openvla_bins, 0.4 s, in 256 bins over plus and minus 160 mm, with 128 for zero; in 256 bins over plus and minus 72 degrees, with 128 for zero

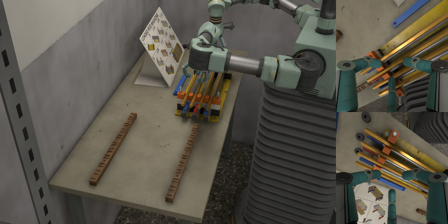R 227 -310 2046, 0 81 59, -29 56 -78, 50, tips 0 -35 137, 28 16 133, -28 16 134. L 125 -158 1884, -21 75 63, 38 -53 75, 50, tips 0 35 137, 27 -16 133, -28 -16 133. Base. Camera 1119, 0 -81 -58

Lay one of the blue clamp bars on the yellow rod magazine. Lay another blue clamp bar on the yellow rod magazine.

123 129 129 128 128 128 85 128 129 128 128 128 128 128 128 127 125 129 126 128 124 125 84 128 127 127 129 129 128 127 128 128 128 128 128
